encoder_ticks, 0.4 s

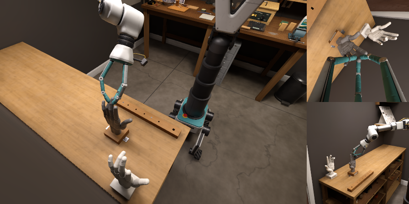R joints 75 72 -85 112 -129 51 -130, 608 -307 238, 66 5 -75, 75 3 66, 10, tips 0 -10 199, 10 7 200, -9 7 199. Torso joints 450. Base. Camera 871 -26 653, -60 -25 -76, -43 90 3
2898,2869,1079,3321,585,2629,570,10,0,-10,199,10,7,200,-9,7,199,450,0,0,2048

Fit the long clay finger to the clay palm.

2898,2869,1079,3323,585,2631,571,17,0,-15,199,14,9,200,-14,9,199,450,0,0,2048
